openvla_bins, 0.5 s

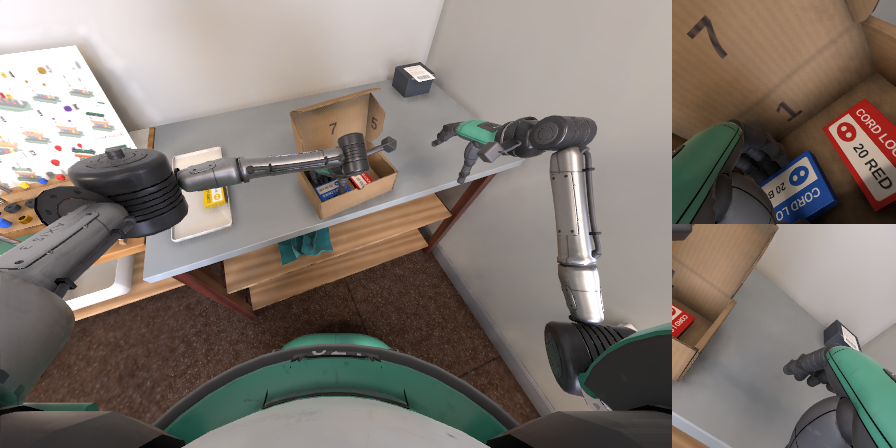R 279 -159 553, -7 34 94, -37 -88 29, 96, tips 15 -12 123, 21 103 125, 4 106 126, -12 107 121, -28 103 103. L -4 -107 633, 0 54 84, 47 74 -47, 50, tips 15 -14 124, 21 -79 125, 4 -79 125, -12 -79 121, -27 -75 109. Base. Head 0 52. Camera 1306, 0 -53 -85

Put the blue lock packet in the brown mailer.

128 128 128 128 128 128 255 128 128 128 128 128 128 128 128 128 128 128 128 128 128 128 128 130 131 128 128 128 139 128 139 129 128 121 129 128 124 129 128 125 128 128 127 128 128 128 128 128 128
